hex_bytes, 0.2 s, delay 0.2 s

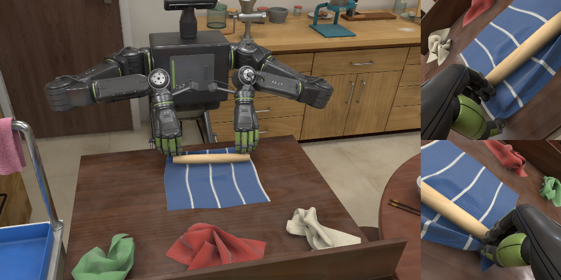R -96 670 968, 8 100 2, 21 0 -98, 0, tips 17 41 125, 22 53 126, 4 48 125, -13 47 122, -28 49 109. L 102 683 1019, 0 100 -4, -2 4 100, 36, tips 15 -21 124, 21 -73 125, 4 -71 125, -13 -72 122, -28 -75 109. Base. Camera 1496, 1 54 84, 100 -1 0

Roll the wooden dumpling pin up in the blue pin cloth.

800800800800800800FFF8008008008008008008008008008008008008008008008008008008008008009F7800800800800800800800800800800800800800800800800800800
